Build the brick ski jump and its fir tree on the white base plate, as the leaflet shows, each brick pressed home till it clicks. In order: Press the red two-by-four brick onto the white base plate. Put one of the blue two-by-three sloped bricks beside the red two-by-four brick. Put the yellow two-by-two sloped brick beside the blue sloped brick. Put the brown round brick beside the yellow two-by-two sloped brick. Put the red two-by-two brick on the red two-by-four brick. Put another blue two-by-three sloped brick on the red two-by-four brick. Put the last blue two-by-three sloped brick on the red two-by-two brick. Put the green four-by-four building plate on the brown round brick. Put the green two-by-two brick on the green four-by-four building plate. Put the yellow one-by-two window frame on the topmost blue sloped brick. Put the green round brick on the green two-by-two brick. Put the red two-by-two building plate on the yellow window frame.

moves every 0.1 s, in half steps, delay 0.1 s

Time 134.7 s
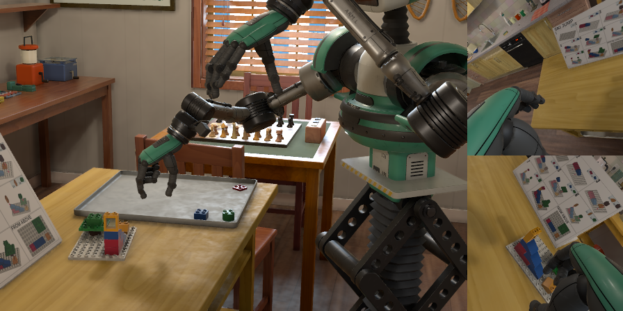C515 R458626638499600501407500462028t515517624i515577625m506544574r490540566l478539560e516593720 L505547544501600501596499527096t515512623i521394624m504394625r487393622l472396602e584553519

R579536569501462498500
R578538570499462497500
R578536570499462497500
R578536570498462499500
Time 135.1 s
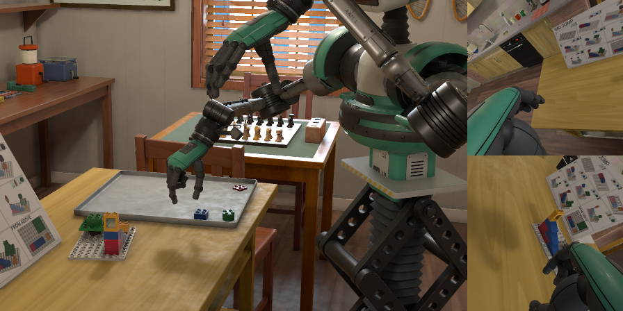C515 R474633652499600501421500438028t515517624i515577625m506544574r490540566l478539560e528588742 L504547544501600501596499527096t515512623i521394624m504394625r487393622l472396602e584553519

R579536569498460499500
R577536568499462497500
R570534564501466498500
R559528555501472498500
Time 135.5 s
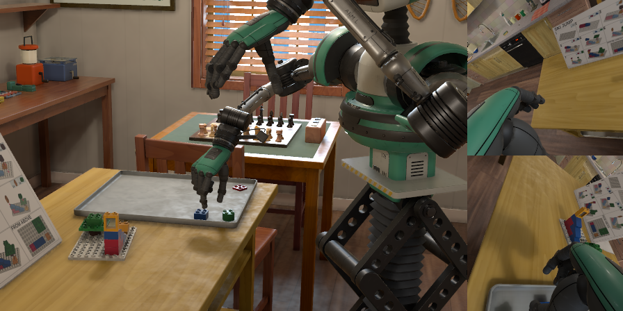C515 R491640667499600500441500419028t515517624i515577625m506544574r490540566l478539560e540574759 L505547544501600501596499527096t515512623i521394624m504394625r487393622l472396602e584553519

R542520539499480497500
R526512523498488499500
R512506511
hold
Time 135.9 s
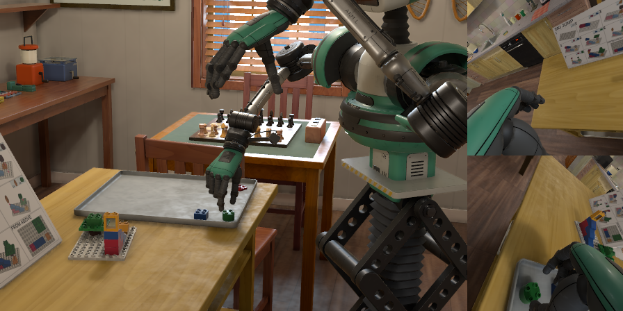C515 R499644674499600500452499412028t515517624i515577625m506544574r490540566l478539560e546562764 L505547544501600500596499527096t515512623i521394624m504394625r487393622l472396602e584553519

hold
hold
R503504502501498498500
R507510504
R507522504
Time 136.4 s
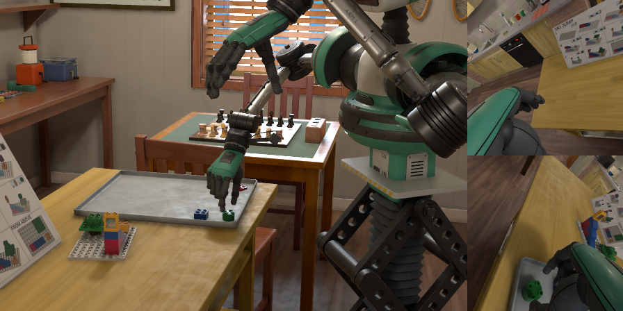C515 R500645675500600500453500412028t515517624i515577625m506544574r490540566l478539560e547562764 L505547544501600500596499527096t515512623i521394624m504394625r487393622l472396602e584553519

R503528504t500502500i500498500
R502526501t500505500i500495500
R500518500
R500508500i500496500
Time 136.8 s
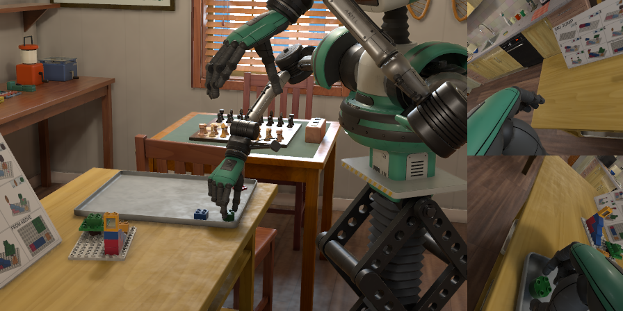C515 R500650675501600500453500412023t515520624i515573625m506544574r490540566l478539560e546564764 L505547544501600500596499527096t515512623i521394624m504394625r487393622l472396602e584553519

Rt500503500i500496500
Ri500496500
Rt500503500i500496500
Rt500503500i500496500
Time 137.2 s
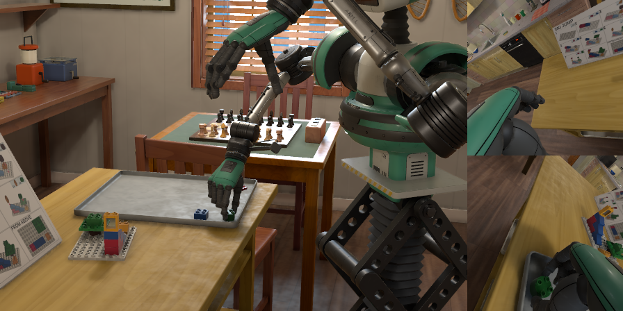C515 R500651675500600500453500412018t515523624i515569625m506544574r490540566l478539560e546565764 L505547544501600500596499527096t515512623i521394624m504394625r487393622l472396602e584553519

Rt500503500i500495500
Rt500503500i500495499
Rt501512497i502487496m500500497r500500497l501500498
Rt501521494i503480493
R500490500t502522493i503480493m500500497r500500497l501500497
